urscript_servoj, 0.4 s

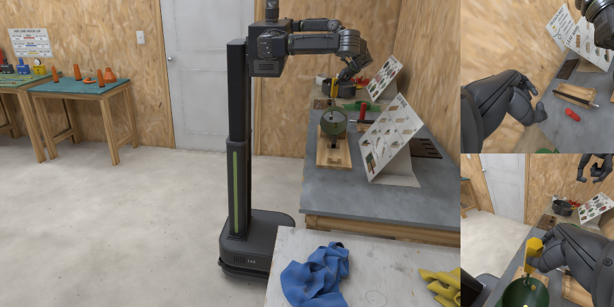R joints 95 9 -112 86 -33 46 148, 377 126 1151, -53 1 -85, 1 100 0, 11, tips 16 25 104, 12 60 104, 5 38 53, -9 36 47, -18 35 43. L joints 78 96 -75 118 101 -44 -12, 460 362 1251, 18 -11 -98, -85 49 -21, 8, tips 15 -25 90, 15 -54 92, 5 -36 62, -8 -34 55, -18 -33 50. Torso joints 923. Base. Camera 270 -1672 1595, -23 87 -43, 97 24 -3
servoj([1.6552, 0.1516, -1.9619, 1.4996, -0.5759, 0.8035, 2.5759]) # right
rq_move(220) # right
set_thumb([0.016, 0.025, 0.104]) # right
set_index([0.012, 0.060, 0.104]) # right
set_middle([0.005, 0.038, 0.053]) # right
set_ring([-0.009, 0.036, 0.047]) # right
set_little([-0.018, 0.035, 0.043]) # right
servoj([1.3652, 1.6733, -1.3072, 2.0524, 1.7709, -0.7631, -0.2016]) # left
rq_move(231) # left
set_thumb([0.015, -0.025, 0.090]) # left
set_index([0.015, -0.054, 0.092]) # left
set_middle([0.005, -0.036, 0.062]) # left
set_ring([-0.008, -0.034, 0.055]) # left
set_little([-0.018, -0.033, 0.050]) # left
set_torso([0.923])
set_base([0.000, 0.000, 0.0000])

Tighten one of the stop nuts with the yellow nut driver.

servoj([1.6637, 0.1438, -1.9491, 1.4862, -0.5681, 0.8391, 2.5658]) # right
rq_move(255) # right
set_thumb([0.018, 0.061, 0.084]) # right
set_index([0.022, 0.014, 0.077]) # right
set_little([-0.018, 0.034, 0.043]) # right
set_thumb([0.014, -0.025, 0.090]) # left
set_index([0.014, -0.055, 0.092]) # left
set_little([-0.018, -0.032, 0.049]) # left
set_base([0.000, 0.000, 0.0001])
